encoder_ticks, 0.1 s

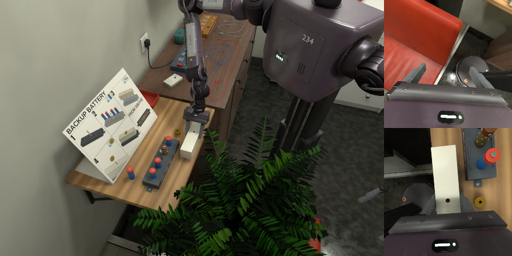R joints 62 71 -125 113 -8 -23 -109, 324 -252 908, 30 23 -93, 60 -80 0, 52. L joints -26 117 -90 120 56 15 -116, 138 446 1060, 49 -28 -83, -47 -88 3, 110. Torso joints 945. Base. Camera 816 441 1879, -39 -55 -74, -83 56 1
2749,2856,631,3334,1952,1781,810,52,1749,3384,1024,3417,2687,2217,732,110,945,0,0,2048

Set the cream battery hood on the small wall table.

2737,2839,630,3313,1963,1788,806,72,1749,3384,1025,3417,2687,2216,733,110,945,0,0,2048
